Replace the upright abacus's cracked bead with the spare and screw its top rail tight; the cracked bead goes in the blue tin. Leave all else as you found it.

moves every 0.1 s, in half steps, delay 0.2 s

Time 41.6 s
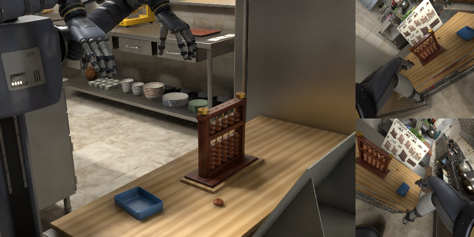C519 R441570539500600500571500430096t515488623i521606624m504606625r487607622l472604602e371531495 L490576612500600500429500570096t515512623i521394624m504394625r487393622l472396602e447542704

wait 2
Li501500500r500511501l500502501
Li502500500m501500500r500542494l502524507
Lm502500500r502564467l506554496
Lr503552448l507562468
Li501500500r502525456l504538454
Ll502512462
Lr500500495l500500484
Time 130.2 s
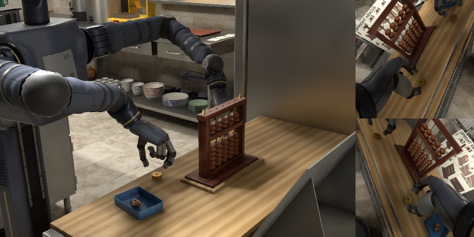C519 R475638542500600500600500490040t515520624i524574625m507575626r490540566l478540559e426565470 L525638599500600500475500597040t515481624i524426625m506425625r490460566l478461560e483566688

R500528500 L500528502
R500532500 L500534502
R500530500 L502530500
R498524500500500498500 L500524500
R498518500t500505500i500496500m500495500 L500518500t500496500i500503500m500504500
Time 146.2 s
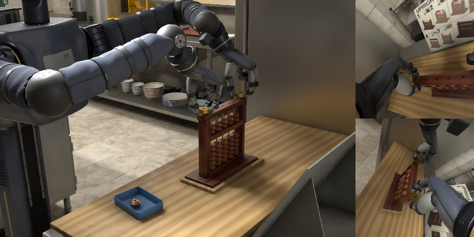C519 R508597534499600500583501556022t515531623i524567625m506568625r490540561l479539555e427565471 L538597568500600501404499528020t517473624i524438625m507438626r490460562l479461556e500548657

R502498500498590500500 L506498504498588502500
R500498498500588500500r500501498l500501499 L506498504498586500500
R500498500500590500500 L504498504498590500500t496486495r500499498l500499498e515544479
R500498500500594500500 L504500504500594502500e521552459
R500500500498600500500e545458579 L504500504500598502500
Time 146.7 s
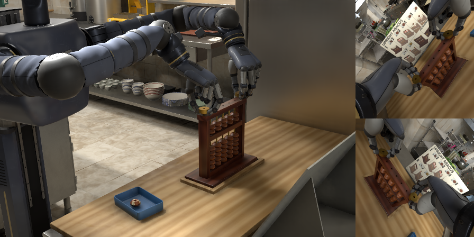C519 R508597534500600500594500467021t516531623i525566625m507566625r490541557l478540552e434558479 L538597568500600501465499594020t517471624i524436626m506438626r490459558l478460553e499556663

R498500498498606502500e537430593 L504500504500606502500t496488496i498510497r499499499l500499499
R498498498498588502500t499506498i499496499m500498499e529446581 L504498502498590502500t498494498i499505498m500505498r500499500
R498498496500552500500t500501500i500501500m500501500 L502498502498552502500t501500500i500501500m500501500r500500501l500500501
R498498496500522500500t500499500i500502500m500503500 L502498502500522500500t501502500i500499500m500499500r500501501l500501501
Rt500499500i500504500m500504500 Lt501504501i500498500m500499500
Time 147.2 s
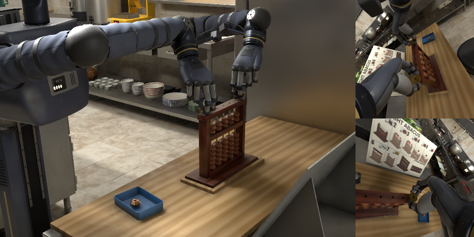C519 R509597534500600500534500406021t517529624i524565625m506565624r490542556l478541551e444547500 L538597568500600500551500586020t515470624i524435626m506436626r490458556l478458551e505564646

Rt500499499i500505500m500505500 L500500502t500504500i500497499m500497499
Rt500499499 Lt500506500i499494499m500493499r500500502l501500501
Lt499504500m500493498r500502503l501501504
Li499497500m501495499r500501506l501501503
R498500502500492500500 L498498498500492502500i499500500m501499500r500501504l501502503
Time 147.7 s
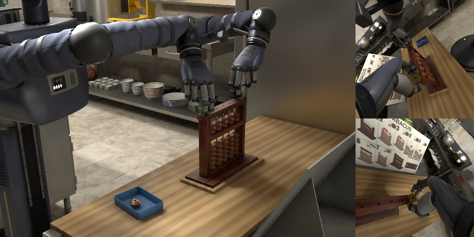C519 R508597534500600499524499403031t517525624i524570625m507570624r490542556l478541551e445547502 L538597568500600500559500581030t516475624i525430625m506431626r490459557l478459552e505564643

R498500502502454500500 L498500500502454500500i500501500l501502503
R498500502502412500500i500501500r500499502l500500502e462490429 L496500500502414500500r500500502
R496498500500398500500t499498501m500501501r500497503l500499504 L494496500500400500500m500501500r500500502l500500502
R496498500500400500500r500499506l500499503 L494496500498402498500r500500502
R498500500502402500500i499500500l501499505e449516426 L498500498498406498500l500499501
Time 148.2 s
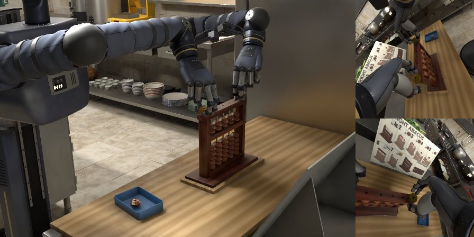C519 R509597534500600500555500416032t517524623i524571625m507571624r490542557l478541552e441546494 L538597568500600501529499596035t515478624i524428625m507427625r490461563l479462557e503564652

R500500498502404500500t499499500r500499503l501499504 L500500498498408500500r500499501l500499501
R500500498502406500500r500500502l501499504 L500500500500408500500r500499501
R500500500502408500500r500500502l500500502e462522455 L498498498500408500500l500500501
R500500500502408498500r500500502 L498500498500408500500e509490474
R500498498502408498500r500500502l500500501 L498500498500410500500
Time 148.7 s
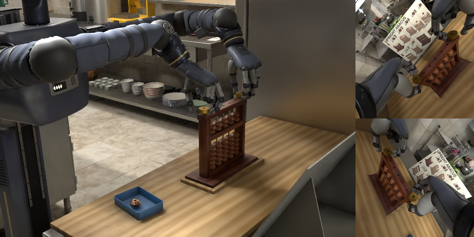C519 R508597534499600500600501492035t516522624i524572625m507572625r490540563l479539558e429551476 L538597568500600501444499583035t515478624i524428625m507428625r490460565l479461559e499559663

R502500498502410500500 L500500498500410500500
R504500498502410500500e520558509 L502500498502410500500
R502500500502406500500e539580531 L500500500502406500500e513470419
R500502500500402500500t500504500i500496500m500495500e552574550 L500500500502402500500t500496500i500504500m500505500
R500504500500396500500t500511500i500489500m500488500 L500500498502398502500t500489500i500511500m500512500e505466402
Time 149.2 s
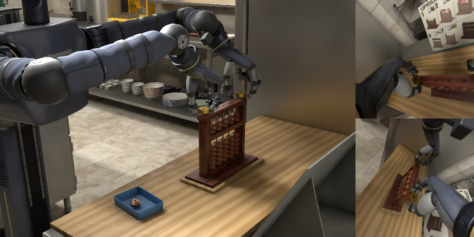C519 R508597534500600500577501563035t515522624i523572625m507572625r490540565l479539560e427561472 L537597568500600500402500522035t515478624i524428625m507428625r490460566l478461560e502556652

R500502502500400500500i500489500 L500502498502402502500t500489500i500511500m500512500e495452404
R500498502500432500500t500499500i500501500m500499499 L498498500502434500500t500498500i500501500m500501500e490456436
R498498498500478500500t500502499i500502499m500499498r500500499l500500499 L498498502502478500500t501493498i499499499m499501498r500500498l500500499e491468476
R498500498498540500500t500509497i499499499m500497497r500500497l501500497 L498500502502538502500t503487496i499501499m499504497r500500497l501500497e493478530
R498500498498588500500t501513496i499495498m499494497 L498498500502586502500t502485495i499504498m499506497
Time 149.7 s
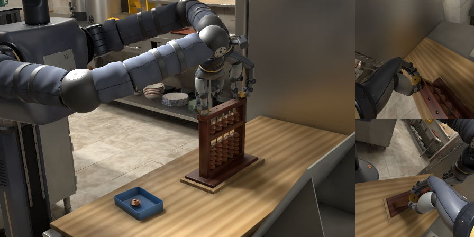C519 R509597534500600501496499600023t516527625i524564626m507565627r490540566l479539560e441569488 L538597567500600499423500437022t514473625i524437625m507435627r490460566l478461560e503545631

R498500500500606500500t501509498i499496499r500500497 L498498502500602500500t501485496i499506499m500507498r500500497l501499497
R498500500500606498500t502508498i499495499m499492497r500500497l501500497 L500498504498602500500t499486496i499507498m500508497r500500497l501499497
R498498500500600498500 L500498504500598500500
R498498500500596498500t501510497i499492498m500490497r500500497e473462475 L500498502500596500500t498486496r500500497l500500498
R500500500500594500500r500500497l500500498e488468490 L500498502500594500500t497486496m500507498l500500498
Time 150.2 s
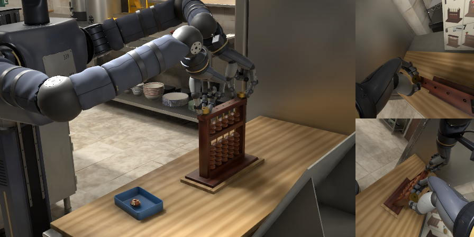C519 R508597534499600500560501580021t515531623i523566625m506567625r490540562l479539556e430569475 L538597568500600500400500498020t517471624i523435625m506436625r490460562l479460556e501545648

R500498500500594500500l500500498 L500498504498592500500
R498498500500594498500r499501498 L502498504498592502500r500499498l500499498e491526538
R498498498500592498500l500501498 L504498502498592500500
R498498498500592500500 L504498502498590500500
R500498498498594500500 L504498502498592500500t497487496m500507497r499499499l500499499e513550484
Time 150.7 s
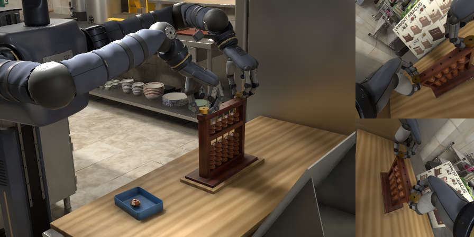C519 R508597534499600500600501505021t516530623i523566625m506566625r491540558l479539553e429561474 L537597568499600501434499575020t516470624i523435625m506436625r490460558l479460553e498553663

R500498500498598500500t498511497r500502499l500501499 L504498502498596500500e521556461
R500500500498604500500e547458580 L504498504500602500500
R498500500498608502500t497507498i499496499m500496499e541432595 L502498502500608500500i499508498r500499499
R498498500498592502500t499504499i500498499m500498499e531448583 L502498502498592502500t498494498i499505499m500505498
R498498500498554500500t500501500i500500501m500499500r500499500 L502498502498556502500t501500500i500501500m500501500r500501500
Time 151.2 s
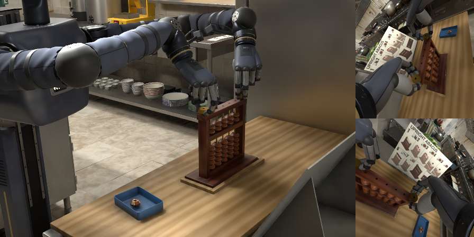C519 R508597534500600501565501424021t516529624i523565625m506565625r490542557l478541551e440553490 L538597568500600501516499599020t516470624i524434625m506435625r490458557l478458551e502563655

R498498498500502500500t501500500i500502500m500501500e498488504 L500498502500504500500t501502500i500499500m500499500r500501501
R498498498500442500500t501499500i500503500m500503500e473478457 L500498502502444500500t501503501i500498500m500498500
R498498498500404500500t501498500i500504500m500504500 L500498502500406500500t500504500i500497500m500497500
R496500500500394500500t500498500m500504500 L498498502498398498500t500506500i500496499m500496499r500500502l500501501
R498500500500396498500t500498499e447512418 L498500500500400498500i499496500m500496499l500501504
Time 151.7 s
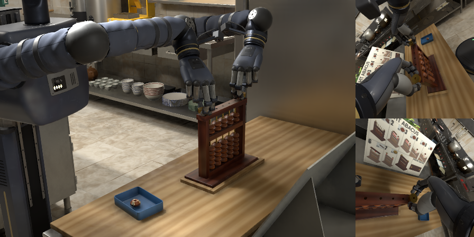C519 R508597534500600500544500410025t517526624i524566625m506566625r490541556l478541551e442545498 L538597568500600501540499592024t516471624i524432625m506432626r490459557l478458551e504563649

R500500500502400498500t499498500i500502500m500502500r500500503l501498502 L500500498500404500500i499496500r500501506l500501503
R500500500502402500500t499498500m500502500r500499504l501498506 L498498498498408500500t499502500i500498500m500499500r500501504l501501505
R500500500502404500500t499498501r500501505l500499505e458532445 L498498498498408500500i500501500l500500503
R500498500502404498500i500501500r500499505l500500503 L498500498500408500500r500500502l500500503e505486482
R500498500502404498500r500500504l500500502 L500500498500408498500r500500502l500500502
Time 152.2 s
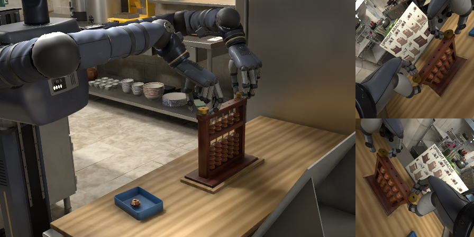C519 R508597534499600500598501482032t516523624i524571625m506571625r490541559l479539553e430549478 L538597568500600501451499587036t516477624i523426625m506427625r490460562l478460555e499559663

R500500500502406498500r500499503 L500500498500410498500r500500502
R502500500502410498500r500500502l500500502 L500500498500412500500r500500502
R502498498502410498500r500500502e525558515 L500500498502410502500r500500502l501500501
R502498500502408498500l500500502e539564535 L500500498502408502500e513476416
R502502500502402500500t499509500i500492500m500492500 L500500498502404500500t500493500i500508500m500508500l500501501e509476410
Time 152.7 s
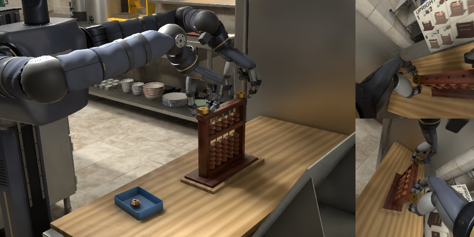C519 R508597534499600499577501563035t516522625i524571625m506571625r490540565l478539558e427560472 L538597568500600500402500522035t515478624i523428625m506428625r490460565l478460558e502555654

R502502500500394500500t499512500i500488500m500489500 L500502500502398500500t500489500i500511500m500511500e499458406
R500498502500412498500t500508500i500491500m500492500 L500500500502414500500i500511500m500512500e491450416
R498498500500448498500t500502499i499500499m500501499r500500499l501500499 L500496502502448500500t501500500i500499500m500499500e492468448
R498500498498504500500t501508496i499500498m500500498r500500497l501500498 L498498500502502502500t503494498i500499499m500498499r500500498l501500499e492472496
R500500498498564500500t502514495i499496498m500497497l501500497 L498500500502562502500t503487496i499502498m500501497r500500497l501500497e494480550
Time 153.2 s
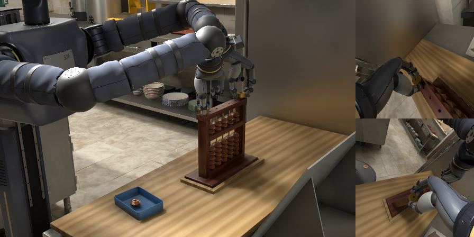C519 R508597534500600501500499600021t515528625i524565626m506565626r490540566l478539560e440568486 L538597567501600500420500441022t513474625i524437626m506437625r490460566l478461560e503546632

R498498500498598500500t502513496m500495498r500500497 L498498502500594502500t502485496i499505498m500504498r500500497
R498498502500602500500i499492498m500492498r500500497l501500497 L498498504500600502500t501485496i499507498m500506498r500500497l501500497
R500498502500598498500i499491498r500500497 L500498504498596500500t499487496r500500497l501499497
R500498502500596498500r500500497l500500498 L500498504498594500500i499508498r500500497
R498498500502594498500t501512497r500500497l500500498 L500498504500594500500r500500497l500500498
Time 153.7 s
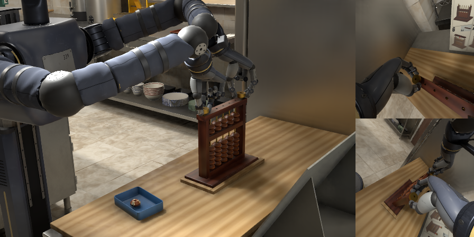C519 R508597534499600499550501587021t515532623i524567625m506567625r490540562l479539556e431567476 L538597567499600501401500487021t517471624i523435625m506436624r490460563l479461557e502544644

R498498500502594500500i498493498l500500498 L500498502500594500500r500499497l500500498
R498498502500594500500r500501497l500501498e513470516 L500498502498592502500
R500498502500592500500 L502498502498590502500
R500498500500592500500 L502498502498590500500t498488497m500506498r499499498l500499499
R500498500500592500500t501513496r499501499l500501499 L502498502498590500500
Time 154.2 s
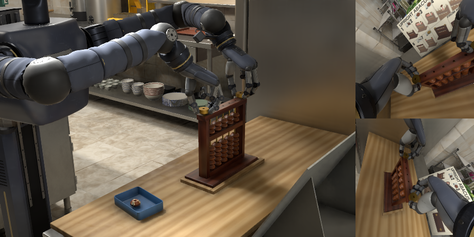C519 R508597534500600500599500516020t515531624i524566625m506566625r491540558l479539553e428559473 L537597568499600501426499567020t516471624i523435625m506436624r490460558l479460553e499552662

R500498500500594500500e546472562 L504498502498594500500e517548473
R500498500500598500500 L504498502498598502500r500499499l500499499
R500498500498604502500m500494498r500502499l500501499e549472584 L502498502498602502500
R500500500498608502500t500512497m500495498r500501499e541450597 L502498502500606500500t498489497i499507498m500506498
R498498500498582500500t500505498i500497499m500498499 L502498502498584502500t499495499i500503499m500503499
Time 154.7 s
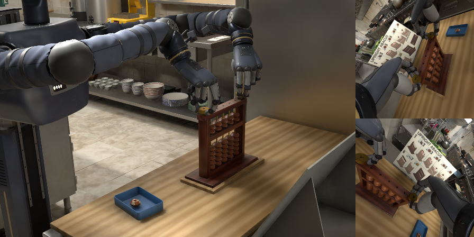C519 R508597534500600501575500434020t515531624i524566625m506565625r490541557l478541551e438553487 L538597568500600501502499600020t516471624i524435625m506435625r490459557l478459552e501562658

R498496498500542500500t500500499i500501500m500501500r500499501l500499501e513486538 L500498500498544502500t500501500i499500500m500500499r500501500l500501501
R498498496500482500500t500499500i500502500m500502500r500499501 L500498500500484500500t501502500i500499500m500499500
R498498498500426500500t500498500i500504500m500504500 L498498502502428500500t500503500i500497500m500498500
R496498500500398500500t500498500i500505500m500505500e453494418 L498498502500402500500t500504500i500496500m500496500
R496500500500394500500t500495500r500499502l501500502 L498498500500398500500t500505500i500496500m500496500r500500503l501500502
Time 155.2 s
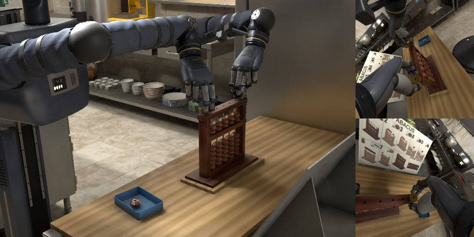C519 R509597534500600500534500406024t515528624i524567625m506566625r490542557l478541551e443546500 L538597568500600500550500587023t516472624i523433625m506434625r490459556l478459552e505564646

R498502500502398500500m500503500r500499504 L498500498500402500500t499504500m500496500r500501504
R500502500502400500500l501499505 L498500498498406498500t499503500m500498500r500499505l501501505
R500500500502402498500t500499500r500500506l500499503e454528438 L498498498498408498500r500500505e489472520
R498498500502404498500e458524449 L498498498498408500500r500500504l500500503
R498498500502406498500r500500504l500500502e469526463 L498498498500408500500r500501503l500500502e509490476
